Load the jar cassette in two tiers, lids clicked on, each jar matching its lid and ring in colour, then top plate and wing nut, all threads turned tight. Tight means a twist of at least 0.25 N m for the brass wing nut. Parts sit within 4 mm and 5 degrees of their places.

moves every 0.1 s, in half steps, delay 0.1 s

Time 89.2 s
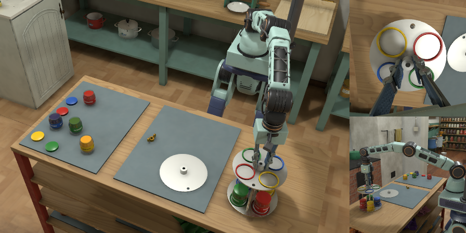C544 R575751459499600500400499503026e589673545

R501510503
R499508502
R500508500
R500508500
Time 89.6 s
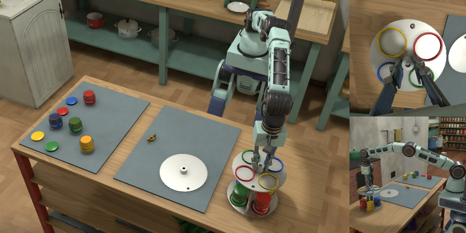C544 R575754459499600501400499503026e590673545

R500508500
R500508500
R500498500
hold
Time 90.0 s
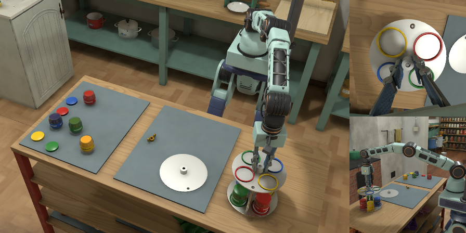C544 R575755459499600500400499503026e589674545

hold
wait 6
R500500500
R500504500
R500508500
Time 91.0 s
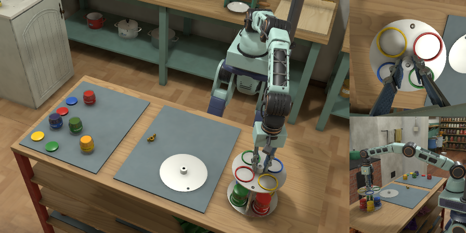C544 R575755459499600500400499503026e589674545

R500510500
R500498500
hold
hold
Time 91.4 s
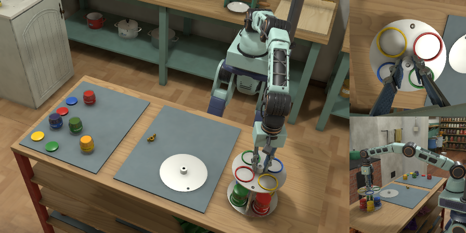C544 R575755459499600501400499503026e589674545

hold
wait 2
R500502500500498500500
R500504500500496500500
R500504500500498500500
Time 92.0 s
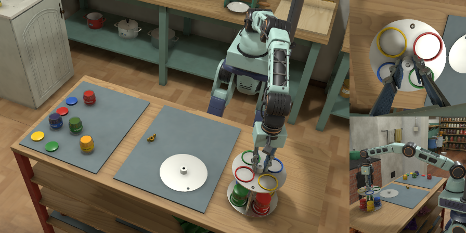C544 R575755459499600500400499503026e589674545

R500504500500504500500
R500504500500506500500
R500504500500506500500
R500504500500502500500
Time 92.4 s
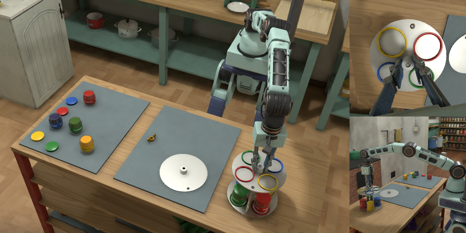C544 R575755459499600500400499504026e589674545

R500504500500496500500
hold
hold
R500504500500496500500
